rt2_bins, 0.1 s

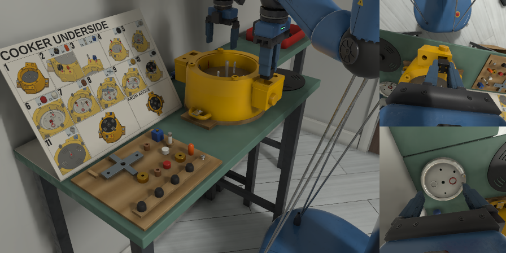R 549 -335 74, 0 0 -100, -98 21 0, 94. L 291 -5 151, 0 0 -100, 20 98 0, 25. Base. Camera 88 841 520, 38 -75 -54, -89 -45 0

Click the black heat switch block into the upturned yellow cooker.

0 128 128 128 128 128 128 0 128 128 127 128 128 128 255 128 128 128
